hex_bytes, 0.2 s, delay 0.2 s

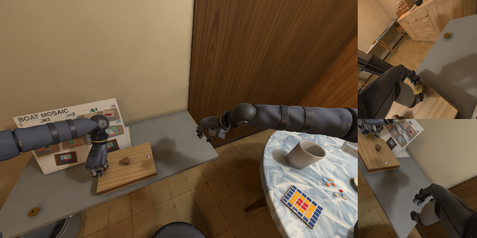R 121 442 351, 0 100 0, -72 0 70, 21, tips 15 29 124, 24 64 125, 6 64 125, -10 40 66, -22 39 60. L -358 548 254, 1 100 0, 9 0 100, 21, tips 15 -28 124, 24 -62 126, 7 -65 125, -10 -43 56, -22 -42 50. Base. Camera 617, 0 68 73, 100 0 0

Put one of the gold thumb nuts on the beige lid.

800800800800800800C8B800800800800800800800800800800800800800800800800800800800800800BC78088418087FE7CF8068017C8808800800800800800800800800800
